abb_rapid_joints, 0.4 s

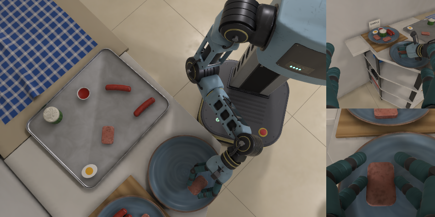R joints 6 15 -35 116 -37 -89 153, 503 -203 70, 70 -46 -55, -54 -84 1, 34, tips 19 -25 131, 19 25 131, -19 26 131, -19 -26 131. L joints 12 39 12 131 -86 71 -117, 446 155 337, 47 -85 -25, -88 -47 -5, 112, tips 19 66 131, 19 -66 131, -19 -66 131, -19 66 131. Torso joints 635. Base. Camera 514 -318 1104, -22 -6 -97, -27 96 0
T_ROB_R: MoveAbsJ [5.6,14.6,-35.2,115.7,-37.4,-89.0,153.4], vmax, fine, tool0;
T_ROB_R: g_MoveTo 33.7;
T_ROB_R: Set_thumb [18.6,-25.3,131.5];
T_ROB_R: Set_index [18.6,24.6,130.7];
T_ROB_R: Set_middle [-18.6,26.4,131.2];
T_ROB_R: Set_ring [-18.6,-25.8,131.0];
T_ROB_L: MoveAbsJ [12.3,39.1,12.1,131.4,-86.4,70.6,-116.5], vmax, fine, tool0;
T_ROB_L: g_MoveTo 111.7;
T_ROB_L: Set_thumb [18.6,66.1,131.0];
T_ROB_L: Set_index [18.6,-66.1,131.0];
T_ROB_L: Set_middle [-18.6,-66.1,131.0];
T_ROB_L: Set_ring [-18.6,66.2,131.0];
Set_torso [634.7];
Set_base [0.0,0.0,0.0];

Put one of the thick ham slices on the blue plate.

T_ROB_R: MoveAbsJ [4.5,13.7,-36.5,110.9,-39.1,-85.2,157.3], vmax, fine, tool0;
T_ROB_R: g_MoveTo 33.9;
T_ROB_R: Set_index [18.6,24.9,130.8];
T_ROB_R: Set_middle [-18.6,13.4,128.4];
T_ROB_R: Set_ring [-18.6,-13.9,128.0];
T_ROB_L: MoveAbsJ [12.2,39.0,12.1,131.4,-86.3,70.6,-116.6], vmax, fine, tool0;
Set_base [0.0,-0.1,0.0];
